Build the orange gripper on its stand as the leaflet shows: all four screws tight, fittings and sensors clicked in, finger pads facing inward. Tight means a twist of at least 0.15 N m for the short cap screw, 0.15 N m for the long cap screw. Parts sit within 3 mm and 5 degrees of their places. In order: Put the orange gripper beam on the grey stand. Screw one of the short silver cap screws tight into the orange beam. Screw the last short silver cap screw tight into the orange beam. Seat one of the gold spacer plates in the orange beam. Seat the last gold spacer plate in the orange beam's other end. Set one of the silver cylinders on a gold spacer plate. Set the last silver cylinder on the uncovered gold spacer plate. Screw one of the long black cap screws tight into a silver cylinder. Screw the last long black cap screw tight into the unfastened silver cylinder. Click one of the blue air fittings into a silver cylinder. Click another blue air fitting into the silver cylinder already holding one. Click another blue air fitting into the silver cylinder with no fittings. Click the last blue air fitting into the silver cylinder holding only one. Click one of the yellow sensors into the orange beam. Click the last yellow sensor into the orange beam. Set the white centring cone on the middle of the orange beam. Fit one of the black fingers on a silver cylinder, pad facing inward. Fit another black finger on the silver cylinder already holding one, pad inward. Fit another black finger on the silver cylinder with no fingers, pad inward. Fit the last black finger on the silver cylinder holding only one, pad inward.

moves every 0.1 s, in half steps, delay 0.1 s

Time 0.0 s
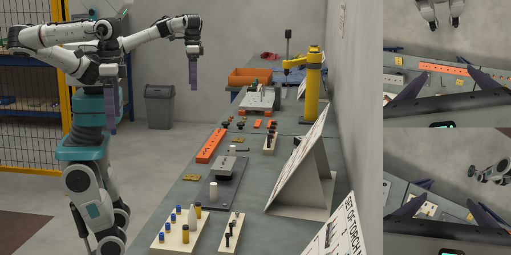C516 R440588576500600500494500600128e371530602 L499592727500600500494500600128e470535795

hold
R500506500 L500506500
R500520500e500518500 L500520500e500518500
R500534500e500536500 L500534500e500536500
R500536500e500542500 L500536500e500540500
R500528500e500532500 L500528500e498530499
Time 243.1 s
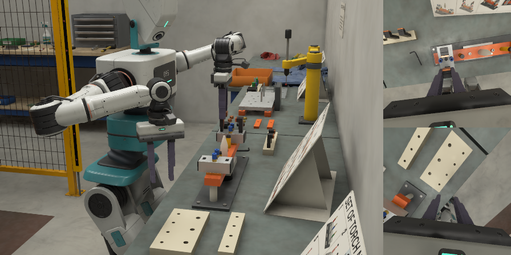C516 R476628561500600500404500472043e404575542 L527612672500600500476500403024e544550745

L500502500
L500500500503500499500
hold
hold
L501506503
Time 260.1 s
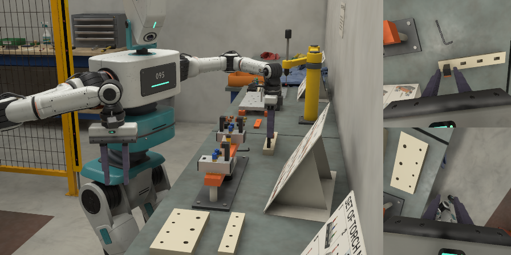C516 R444628556500600500400500499043e369575556 L578641705500600500524500597041e541573770

L501514498
L501508498
L500504500
hold
hold
L500500500500500500460
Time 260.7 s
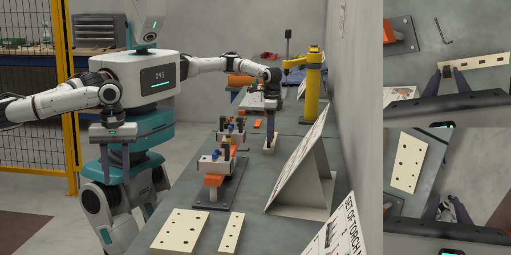C516 R443628556500600500400500499043e370575556 L578645705500600500524500597041e541574770

hold
hold
hold
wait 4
L498480499
L499458497
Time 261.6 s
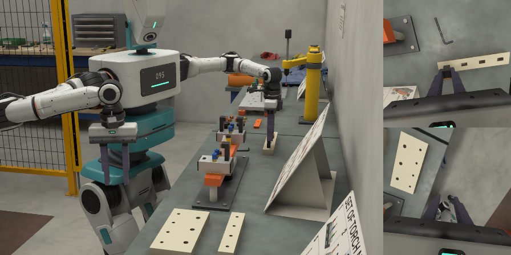C516 R443628556500600500400500499043e370575556 L578645705500600500524500597024e541574770

Re501500498 L495436485e507484494
L489424469
L480430444
L471446423
L468460411
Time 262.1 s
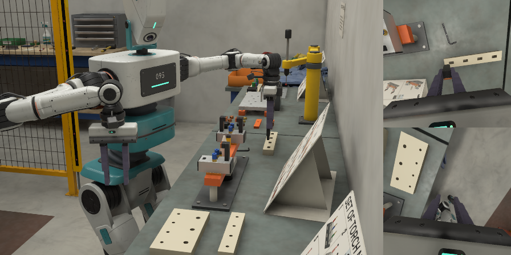C516 R443628556500600500400500499043e370575556 L576628697500600500524500597024e545570765

L466470406
L464476405e538486425
L461478406e533482421
L459478407
L456478408
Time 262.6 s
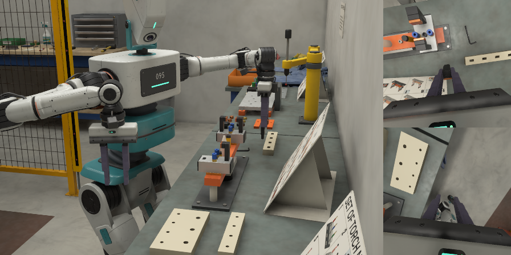C516 R444628556500600500400500499043e370575556 L566620672500600501524499597024e556567744

L453478409
L451476410
L448476411
L445478414
L441478417e491476412
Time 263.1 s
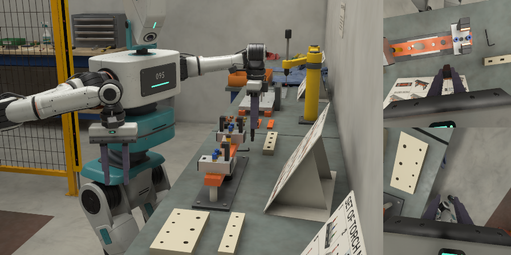C516 R443628556500600500400500499043e370575556 L552614646500600501524499597024e561563719

L441476419e485474416
L438478420e478466417
L435478421e470456420
L432478424e466466421
L431478426e461478421
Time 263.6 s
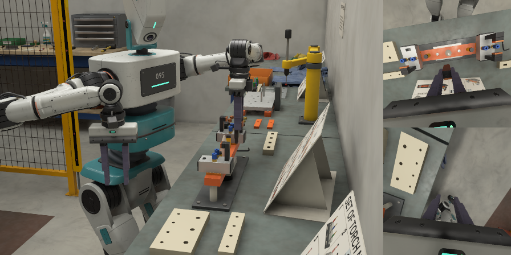C516 R444628556500600500400500499043e370575556 L535608623500600501524499597024e555554694

L429478427
L426480428
L428488429
L434500435
L454514455
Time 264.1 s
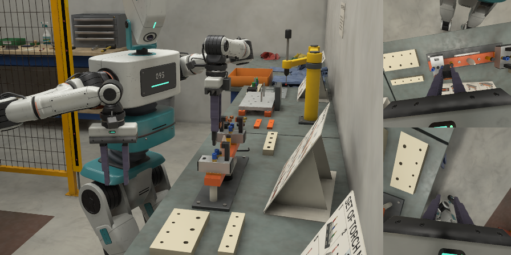C516 R443628556500600500400500499043e370575556 L515603603500600501524499597024e542549671

L477522477
L493520491
L499514497
hold
L499502502
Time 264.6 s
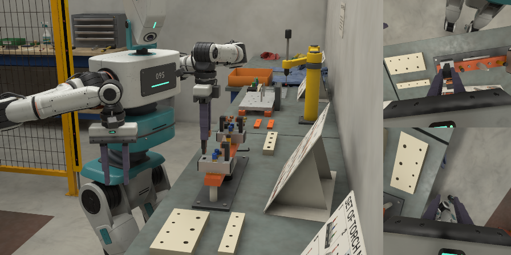C516 R444628556500600500400500499043e370575556 L508608596500600500524500597024e537551665

hold
hold
hold
L500504500
L500510500
L500512500
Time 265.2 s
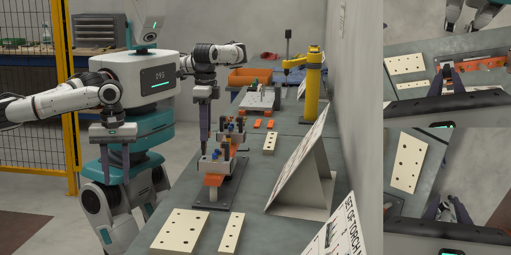C516 R443628556500600500400500499043e370575556 L508609596500600500524500597024e537552665

L500512500
L499512502
L499512502
L500508500
hold
